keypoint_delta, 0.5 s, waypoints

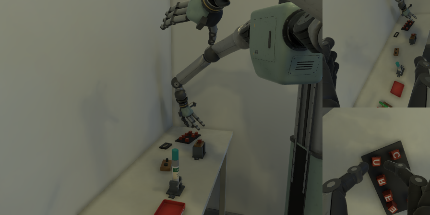R 175 569 1748, 27 95 18, 64 -4 -77, 25, tips 0 -22 144, 23 102 129, 0 20 146, -23 101 131. L 83 -19 842, -28 41 87, 90 43 9, 126, tips 0 76 145, 23 -74 147, 0 -74 147, -23 -74 147. Base. Camera 636, -1 25 97, 100 3 0

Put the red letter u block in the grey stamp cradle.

R498535501501500503503501494t500499500i500499500m500500500r500502498 L499500500500501500500501500 B500500500
